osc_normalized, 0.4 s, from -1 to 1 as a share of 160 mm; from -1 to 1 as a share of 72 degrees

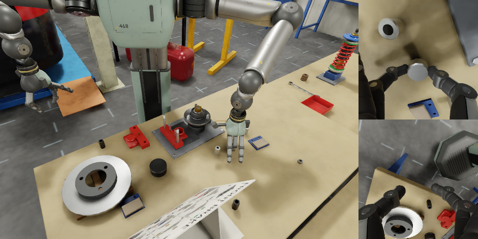R 374 -342 192, 0 -1 -100, -91 42 0, 41, tips 0 -30 145, 23 102 129, 0 29 146, -23 103 129. L 411 398 26, 0 1 -100, -100 -1 0, 28, tips 0 23 144, 23 -93 138, 0 -22 146, -23 -92 138. Base. Camera 1016 174 707, -74 0 -67, -1 100 1

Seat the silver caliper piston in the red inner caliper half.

[0.000, 0.000, 0.000, 0.000, 0.000, 0.000, 0.35, 0.000, 0.000, 0.000, 0.000, 0.000, 0.000, 0.000, 0.000, 0.000, 0.000, 0.000, 0.000, -0.002, -0.016, 0.261, 0.005, 0.000, -0.065, 0.80, 0.000, 0.000, 0.000, 0.000, 0.016, 0.008, 0.000, 0.000, 0.000, 0.000, 0.053, 0.031, 0.000, 0.000, 0.000]
